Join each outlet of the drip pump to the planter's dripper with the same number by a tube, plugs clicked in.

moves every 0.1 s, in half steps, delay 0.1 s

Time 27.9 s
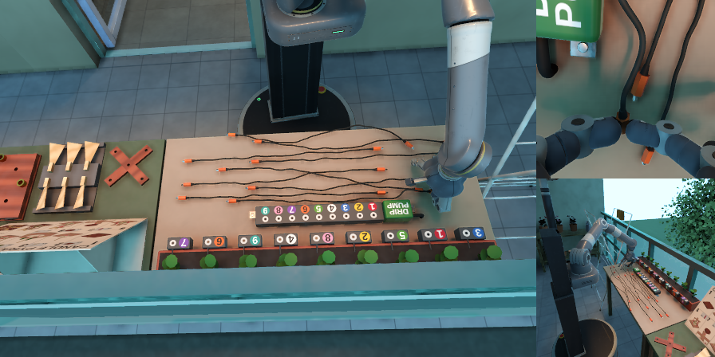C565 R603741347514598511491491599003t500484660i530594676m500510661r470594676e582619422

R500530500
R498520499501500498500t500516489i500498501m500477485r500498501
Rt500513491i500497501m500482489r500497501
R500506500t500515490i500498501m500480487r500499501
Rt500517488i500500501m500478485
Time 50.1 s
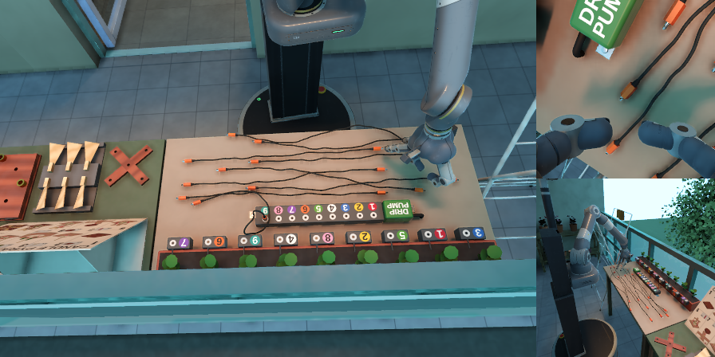C565 R596728355514597482457522587022t500476657i530625657m500521660r470622659e575592439

R560502509519526485500
R557504506519528485500
R553508507519528485500
R551516507517528485500
R545524507515530486500
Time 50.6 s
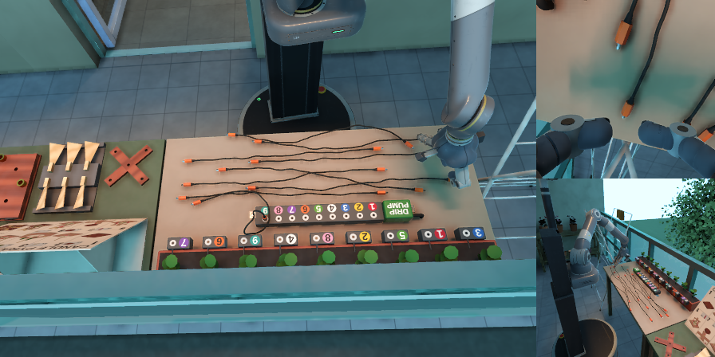C565 R612730357524597495484509598022t500476657i530625657m500521660r470622659e579599436

R539530506513530486500
R524534504510526489500
R509534502506520492500
R502530499504512493500
R499522498501506496500
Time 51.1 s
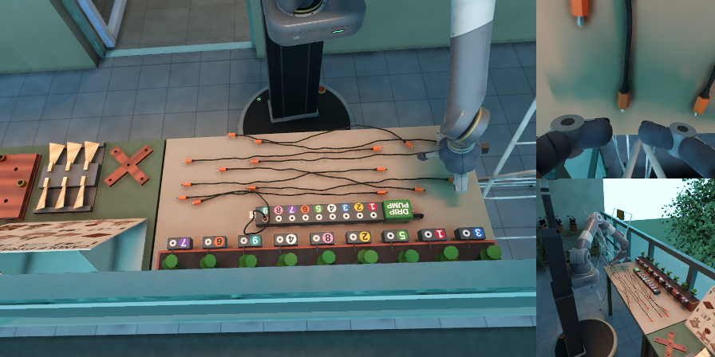C565 R620739359533594498509499600022t500476657i530625657m500521660r470622659e582607432

R498512501
hold
hold
hold
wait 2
R500498500
